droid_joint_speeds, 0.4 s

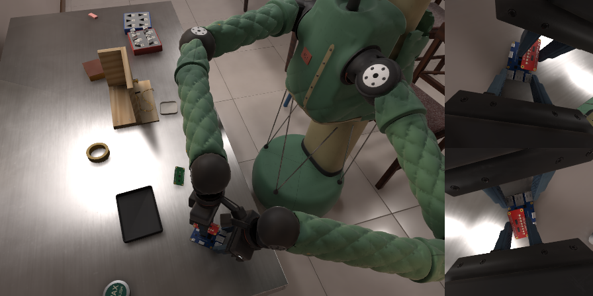R joints 97 -14 -90 62 94 -86 -58, 762 425 38, 8 8 -99, 72 69 11, 29. L joints 45 75 -33 111 93 -71 -17, 737 471 21, 40 -42 -82, -72 -69 0, 49. Torso joints 469. Camera 893 754 793, -28 -56 -78, -91 41 3

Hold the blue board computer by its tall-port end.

[-0.03, 0.00, 0.00, -0.01, 0.00, 0.00, -0.01, 1.00, 0.00, 0.00, 0.00, 0.00, 0.00, 0.00, 0.00, 0.64, 0.000]
